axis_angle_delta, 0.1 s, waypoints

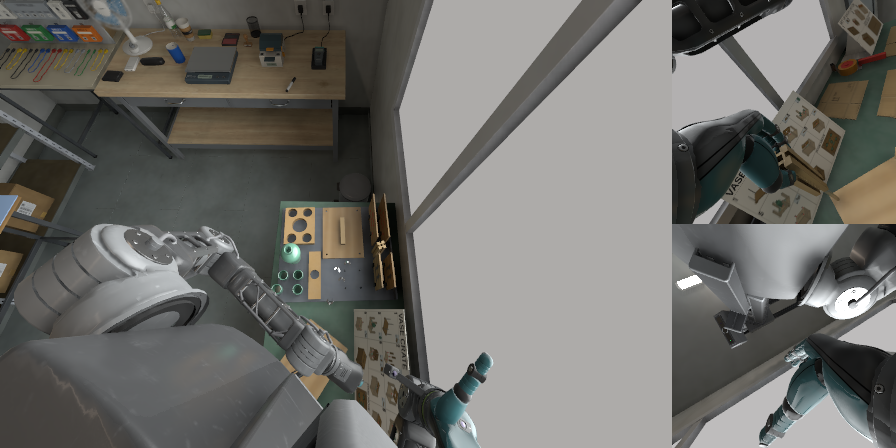R 255 -161 776, 67 20 72, -68 -23 70, 96, tips 15 -12 123, 21 106 124, 4 106 125, -13 107 122. L 107 -84 352, 1 -3 -100, -15 99 -3, 25, tips 15 -28 124, 24 -68 125, 6 -68 125, -10 -43 55. Base. Head 45 69. Camera 200 39 1083, 26 26 -93, 71 -71 0

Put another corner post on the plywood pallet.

right position: 0.0 0.0 0.0; rotation: -0.18 0.98 0.09 0.8; thumb: 0.0 0.0 0.0; index: 0.0 0.0 0.0; middle: 0.0 0.0 0.0; ring: 0.0 0.0 0.0
left position: 0.0 0.0 -3.4; rotation: -0.94 -0.01 0.34 0.9; gripper: 1.0; thumb: 0.2 -2.4 -0.8; index: -0.2 1.2 -0.4; middle: 0.0 1.1 -0.4; ring: 0.0 0.2 0.2
base: 0.0 0.1 -0.1
head: -1.0 -0.1
